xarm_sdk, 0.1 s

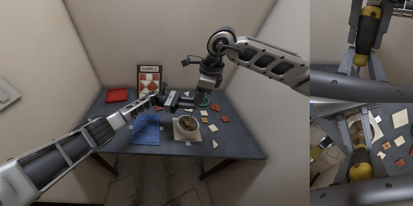R 432 -177 238, 0 0 -100, 91 -41 0, 33. L 433 -172 208, -39 -89 22, -92 40 0, 27. Base. Head 0 45. Camera 121 0 525, 71 0 -71, 0 -100 0
right.set_servo_cartesian([431.6, -176.8, 238.2, -179.9, -0.2, 66.1])
right.set_gripper_position(257)
left.set_servo_cartesian([433.0, -172.2, 208.0, 0.2, -77.4, 66.3])
left.set_gripper_position(212)
base.move(0.0, 0.0, 0.0)
head.move(-0.1, 45.0)

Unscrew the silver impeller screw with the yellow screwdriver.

right.set_servo_cartesian([431.7, -176.6, 238.3, -179.9, -0.2, 65.9])
right.set_gripper_position(0)
left.set_servo_cartesian([432.9, -171.8, 208.1, 0.2, -77.4, 66.2])
left.set_gripper_position(135)
base.move(-0.1, 0.0, 0.0)
